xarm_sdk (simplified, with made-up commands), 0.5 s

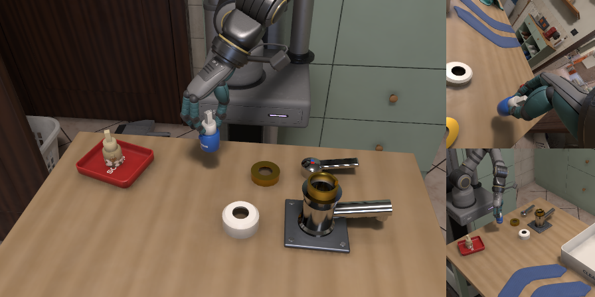R 442 -7 116, 0 0 -100, 57 -82 0, 18, tips 12 21 105, 17 51 106, 3 51 105. Camera 985 105 516, -76 -12 -63, -14 99 -3
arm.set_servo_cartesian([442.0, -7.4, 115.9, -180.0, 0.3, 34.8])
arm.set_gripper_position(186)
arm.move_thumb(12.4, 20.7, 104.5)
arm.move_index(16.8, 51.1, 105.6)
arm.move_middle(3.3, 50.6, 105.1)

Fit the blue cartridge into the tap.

arm.set_servo_cartesian([475.1, 54.0, 144.0, -179.9, 0.0, 76.8])
arm.set_gripper_position(30)
arm.move_thumb(14.4, 41.6, 97.5)
arm.move_index(16.5, 36.9, 100.1)
arm.move_middle(3.7, 44.5, 102.6)
